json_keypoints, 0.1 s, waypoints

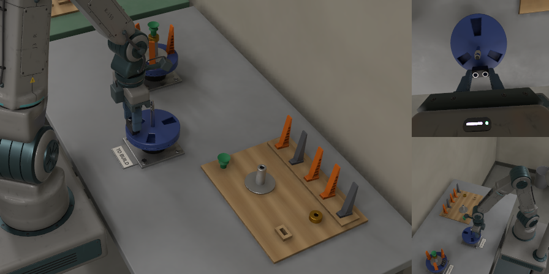R 349 142 111, 0 0 -100, 0 -100 0, 39. Base. Camera -85 -939 1113, 38 64 -67, 88 -48 4
{"arm": {"points": [348.7, 141.7, 230.8, 349.1, 171.2, 110.8, 348.8, 112.3, 110.8]}, "base": [0.0, 0.0, 0.000]}

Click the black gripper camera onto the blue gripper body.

{"arm": {"points": [349.0, 141.9, 227.7, 349.0, 166.3, 107.7, 349.0, 117.4, 107.7]}, "base": [1.1, 0.0, 0.000]}
